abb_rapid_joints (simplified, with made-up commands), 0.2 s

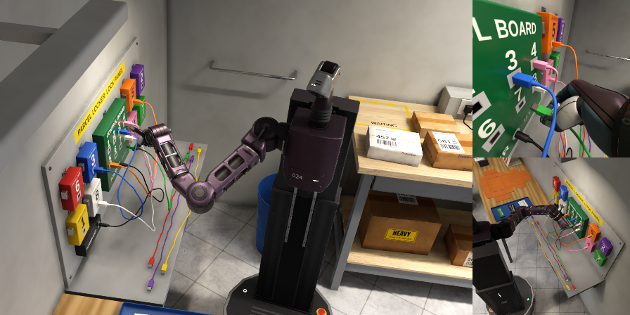R joints 63 22 83 114 -75 -66 52, 102 -631 1093, 9 -56 -82, -99 -16 1, 4, tips 15 27 104, 13 51 105, 5 37 53, -8 36 47, -18 35 43. Torso joints 742. Base. Camera 1429 54 2152, -79 -18 -59, -28 96 8
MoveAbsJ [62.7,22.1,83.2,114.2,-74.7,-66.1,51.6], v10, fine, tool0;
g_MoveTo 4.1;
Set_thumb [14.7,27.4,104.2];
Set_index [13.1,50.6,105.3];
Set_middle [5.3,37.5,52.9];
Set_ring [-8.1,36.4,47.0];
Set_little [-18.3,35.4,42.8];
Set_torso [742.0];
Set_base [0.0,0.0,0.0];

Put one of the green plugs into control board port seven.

MoveAbsJ [63.2,22.4,83.1,113.7,-75.1,-65.7,51.8], v20, fine, tool0;
g_MoveTo 0.0;
Set_thumb [13.7,32.6,102.2];
Set_index [14.1,44.0,103.7];
Set_middle [5.3,37.5,54.5];
Set_ring [-8.2,36.1,47.2];
Set_little [-18.3,34.4,43.8];
Set_torso [740.7];
Set_base [0.0,-0.3,0.0];
